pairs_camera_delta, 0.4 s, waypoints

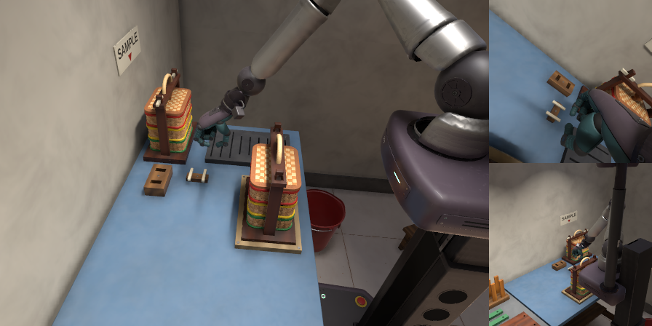R -95 -47 970, 1 78 63, -100 -3 4, 8, tips 17 29 106, 18 60 107, 6 44 74, -10 40 66, -21 39 59. Base. Camera 717, 6 -77 -63

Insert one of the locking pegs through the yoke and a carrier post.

position x=-34 y=+62 z=+79 rotation rx=+0.5 ry=-2.2 rz=+3.0 grip=-3 thumb thumb_x=+0 thumb_y=+3 thumb_z=-1 index index_x=+0 index_y=+1 index_z=+0 middle middle_x=+0 middle_y=+0 middle_z=+1 ring ring_x=+0 ring_y=+0 ring_z=+0 little little_x=+0 little_y=+0 little_z=+1
